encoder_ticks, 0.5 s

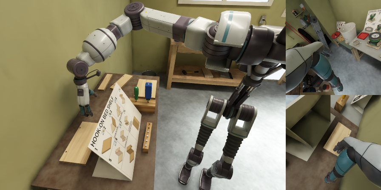R joints 87 111 -96 95 102 -57 -36, 278 -799 138, -45 -12 -89, 85 24 -46, 108, tips 21 -6 153, 30 122 155, 6 122 154. L joints 91 37 -49 111 53 -105 54, 713 124 470, 0 0 -100, -100 0 0, 119, tips 22 14 152, 30 -130 154, 6 -130 154. Torso joints 521. Base. Camera 739 -260 727, -72 -31 -62, -41 91 1
3034,3308,956,3134,3204,1399,1642,108,21,-6,153,30,122,155,6,122,154,3087,2465,1494,3307,2652,849,2657,119,22,14,152,30,-130,154,6,-130,154,521,0,0,2048

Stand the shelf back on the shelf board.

3022,3247,981,3115,3187,1393,1690,107,22,-6,153,30,122,155,6,122,154,3087,2465,1494,3306,2652,850,2657,119,22,14,152,30,-130,154,6,-130,154,521,0,0,2048
